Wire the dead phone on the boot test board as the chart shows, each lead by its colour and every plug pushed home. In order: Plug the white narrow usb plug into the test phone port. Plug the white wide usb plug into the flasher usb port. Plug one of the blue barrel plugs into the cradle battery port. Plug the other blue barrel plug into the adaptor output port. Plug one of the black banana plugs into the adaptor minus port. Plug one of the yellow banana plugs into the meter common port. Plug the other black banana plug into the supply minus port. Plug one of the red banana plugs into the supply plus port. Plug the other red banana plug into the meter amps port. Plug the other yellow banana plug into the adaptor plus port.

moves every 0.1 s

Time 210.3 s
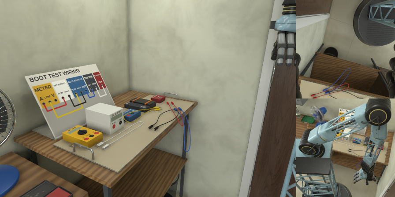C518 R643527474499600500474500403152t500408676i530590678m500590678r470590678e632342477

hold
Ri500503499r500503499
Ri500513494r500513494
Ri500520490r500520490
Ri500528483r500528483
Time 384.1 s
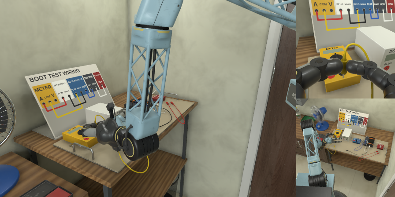C518 R450587431435515574575502566003t500484659i530626656m500511660r470625657e516462371

R486510515504491505500
R488509513502495503500
R493506507
hold
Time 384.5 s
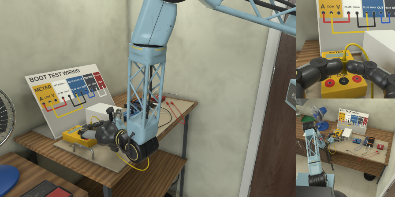C518 R445590436428509569569503572003t500484659i530626656m500511660r470625657e513470373

hold
hold
hold
hold
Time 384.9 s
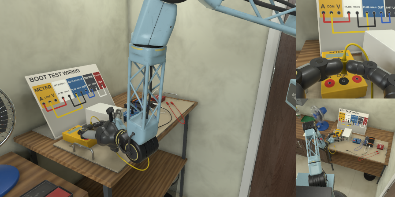C518 R445590436428510568569503572003t500484659i530626656m500511660r470625657e513470373

hold
hold
hold
hold
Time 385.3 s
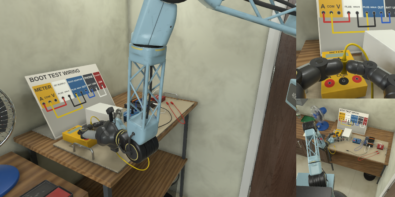C518 R445590436428510568569503572003t500484659i530626656m500511660r470625657e513470373

hold
hold
R499501502
R498503503
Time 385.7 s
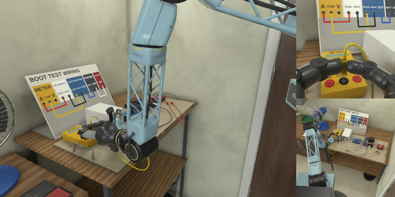C518 R445591436428510568569503572003t500484659i530626656m500511660r470625657e513470373

R498504503e498506505
R498503502
R499502502
R500503501
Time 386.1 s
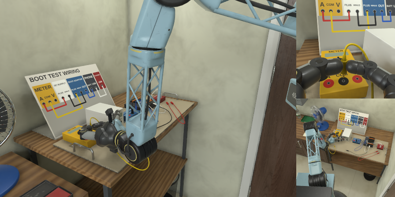C518 R444592437428510568569503572003t500484659i530626656m500511660r470625657e513472374

R500503500
R500502500
R500501500
hold
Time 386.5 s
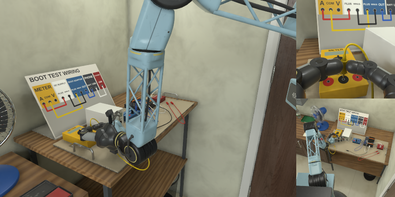C518 R444593437428510568569503572003t500484659i530626656m500510660r470625657e512473374

hold
hold
hold
hold
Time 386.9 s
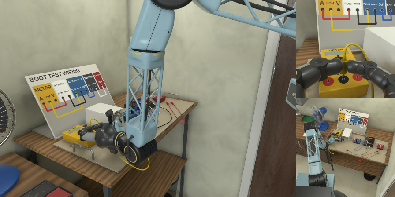C518 R444593437428510568569503572003t500484659i530626656m500510660r470625657e512473374

hold
hold
R500501500
R501502501
